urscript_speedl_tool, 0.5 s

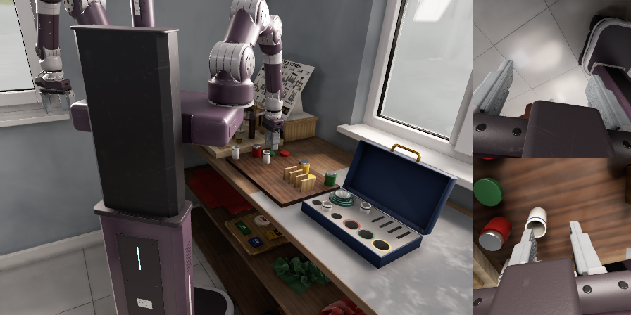R 161 532 1272, 2 100 -1, 39 -1 -92, 44. L -664 388 1209, 0 100 0, 97 0 -22, 94. Base. Camera 645, 1 42 91, 100 -3 0

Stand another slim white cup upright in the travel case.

speedl(in_tool([-0.009, -0.040, 0.018, 0.00, 0.00, 0.00]), a=5) # right
rq_move(135) # right
speedl(in_tool([0.000, 0.000, 0.000, 0.00, 0.00, 0.00]), a=5) # left
rq_move(0) # left
set_base([0.000, 0.000, 0.000])
